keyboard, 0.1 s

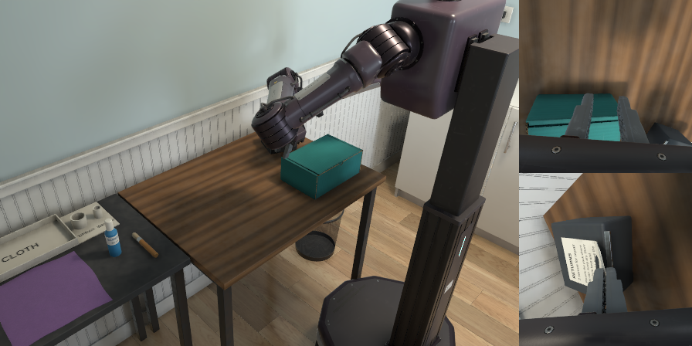R 113 856 1588, -21 80 56, 28 60 -75, 1. L 78 779 1307, -17 97 18, -67 -25 70, 28. Base. Camera 1720, 0 55 83, 100 0 0

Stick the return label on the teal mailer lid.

R> x1
